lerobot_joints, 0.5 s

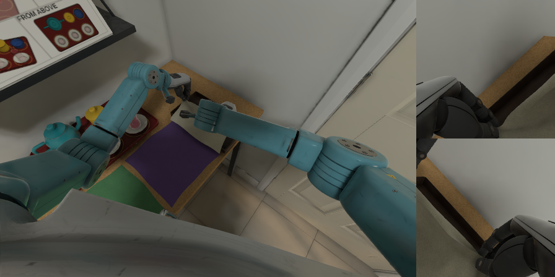R joints 62 -6 -87 72 15 -91 97, 500 63 86, 8 -3 -100, 95 -30 9, 0, tips 17 49 121, 21 63 124, 4 58 125. L joints 32 21 -15 81 36 -60 -14, 594 239 86, 13 -5 -99, -91 38 -14, 0, tips 14 -39 125, 22 -49 125, 4 -44 124. Torso joints 366. Base. Head 15 58. Camera 115 18 607, 51 14 -85, 26 -97 0
{"right_j1.pos": 61.9, "right_j2.pos": -5.8, "right_j3.pos": -86.8, "right_j4.pos": 72.4, "right_j5.pos": 15.2, "right_j6.pos": -91.0, "right_j7.pos": 96.6, "right_grip.pos": 0, "right_thumb_x.pos": 16.5, "right_thumb_y.pos": 48.9, "right_thumb_z.pos": 121.2, "right_index_x.pos": 20.6, "right_index_y.pos": 63.3, "right_index_z.pos": 124.0, "right_middle_x.pos": 3.6, "right_middle_y.pos": 58.0, "right_middle_z.pos": 124.6, "left_j1.pos": 32.2, "left_j2.pos": 21.1, "left_j3.pos": -14.8, "left_j4.pos": 81.1, "left_j5.pos": 35.7, "left_j6.pos": -59.5, "left_j7.pos": -13.6, "left_grip.pos": 0, "left_thumb_x.pos": 14.2, "left_thumb_y.pos": -39.1, "left_thumb_z.pos": 125.3, "left_index_x.pos": 21.6, "left_index_y.pos": -48.8, "left_index_z.pos": 125.2, "left_middle_x.pos": 4.4, "left_middle_y.pos": -44.5, "left_middle_z.pos": 123.9, "t1.pos": 365.9, "forward.pos": 0.0, "left.pos": 0.0, "turn_left.pos": 0.0, "pan.pos": 15.1, "tilt.pos": 58.0}

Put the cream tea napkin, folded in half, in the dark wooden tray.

{"right_j1.pos": 61.5, "right_j2.pos": -5.8, "right_j3.pos": -85.6, "right_j4.pos": 65.3, "right_j5.pos": 16.2, "right_j6.pos": -84.1, "right_j7.pos": 93.9, "right_grip.pos": 0, "right_thumb_x.pos": 16.4, "right_thumb_y.pos": 53.2, "right_thumb_z.pos": 119.3, "right_index_x.pos": 20.5, "right_index_y.pos": 60.8, "right_index_z.pos": 123.2, "right_middle_x.pos": 3.9, "right_middle_y.pos": 55.6, "right_middle_z.pos": 123.5, "left_j1.pos": 36.6, "left_j2.pos": 17.6, "left_j3.pos": -16.5, "left_j4.pos": 70.5, "left_j5.pos": 35.3, "left_j6.pos": -54.2, "left_j7.pos": -16.8, "left_grip.pos": 0, "left_thumb_x.pos": 21.1, "left_thumb_y.pos": -82.6, "left_thumb_z.pos": 100.4, "left_index_x.pos": 17.9, "left_index_y.pos": -22.2, "left_index_z.pos": 109.3, "left_middle_x.pos": 5.7, "left_middle_y.pos": -34.2, "left_middle_z.pos": 117.3, "t1.pos": 365.9, "forward.pos": -0.1, "left.pos": 0.0, "turn_left.pos": 0.0, "pan.pos": 15.1, "tilt.pos": 58.0}
